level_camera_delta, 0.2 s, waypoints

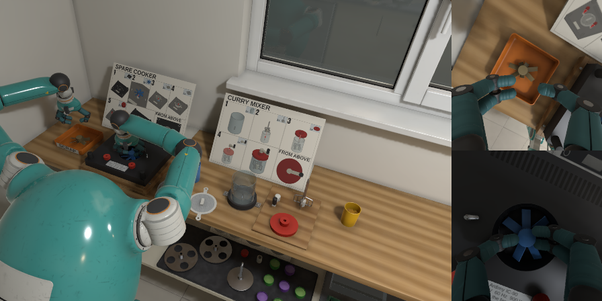R -335 1002 1195, 2 95 32, 100 -4 5, 19, tips 0 -20 129, 12 16 130, -12 17 131. L -582 929 1302, -2 96 30, 100 0 6, 31, tips 0 25 130, 12 -24 131, -12 -23 131. Base. Camera 1043, 4 63 78, 100 -6 0

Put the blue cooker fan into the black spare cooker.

R501498500500500500504t500497500i500502500m500502500 L500500500500500500501t500499500i500500500m500501500 B500500500
